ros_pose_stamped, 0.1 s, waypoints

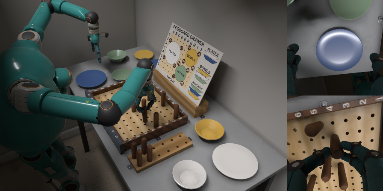R 499 -220 133, -2 -1 -100, -100 -6 2, 15, tips 0 -16 145, 12 17 146, -12 16 146. L 374 316 166, 0 0 -100, 0 -100 0, 126, tips 0 75 145, 12 -74 147, -12 -74 147. Base. Camera 199 -1130 974, 24 74 -62, 95 -32 -2
right_pose: {position: {x: 0.4988, y: -0.2198, z: 0.1333}, orientation: {x: 0.729, y: -0.685, z: -0.003, w: 0.012}}
right_gripper: {position: 0.0149}
right_thumb: {thumb_x: 0.0000, thumb_y: -0.0157, thumb_z: 0.1449}
right_index: {index_x: 0.0115, index_y: 0.0169, index_z: 0.1462}
right_middle: {middle_x: -0.0115, middle_y: 0.0156, middle_z: 0.1463}
left_pose: {position: {x: 0.3742, y: 0.3158, z: 0.1659}, orientation: {x: -1.000, y: -0.001, z: -0.001, w: 0.001}}
left_gripper: {position: 0.1261}
left_thumb: {thumb_x: 0.0000, thumb_y: 0.0751, thumb_z: 0.1454}
left_index: {index_x: 0.0115, index_y: -0.0740, index_z: 0.1466}
left_middle: {middle_x: -0.0115, middle_y: -0.0740, middle_z: 0.1466}
base: {forward: 0.0000, left: 0.0000, turn_left: 0.000}

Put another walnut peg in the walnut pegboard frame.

right_pose: {position: {x: 0.4990, y: -0.2200, z: 0.1330}, orientation: {x: 0.729, y: -0.684, z: -0.004, w: 0.015}}
right_gripper: {position: 0.0005}
right_thumb: {thumb_x: 0.0000, thumb_y: 0.0016, thumb_z: 0.1373}
right_index: {index_x: 0.0115, index_y: 0.0019, index_z: 0.1403}
right_middle: {middle_x: -0.0115, middle_y: 0.0012, middle_z: 0.1408}
left_pose: {position: {x: 0.3737, y: 0.3153, z: 0.1658}, orientation: {x: -1.000, y: -0.001, z: 0.000, w: 0.000}}
base: {forward: -0.0003, left: 0.0002, turn_left: 0.000}
